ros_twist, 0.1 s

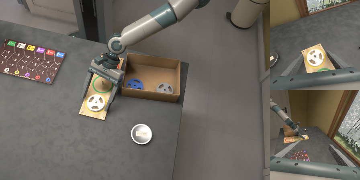R 608 -5 1164, 33 84 -43, 94 -35 3, 128. L 613 417 893, 66 -8 -74, -12 -99 0, 104. Camera 947 667 1758, -46 -12 -88, -38 92 7

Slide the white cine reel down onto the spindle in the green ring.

right_twist: {linear: {x: 0.000, y: 0.000, z: 0.000}, angular: {x: 0.00, y: 0.00, z: 0.00}}
right_gripper: {position: 0.128}
left_twist: {linear: {x: 0.000, y: 0.000, z: 0.000}, angular: {x: 0.00, y: 0.00, z: 0.00}}
left_gripper: {position: 0.064}
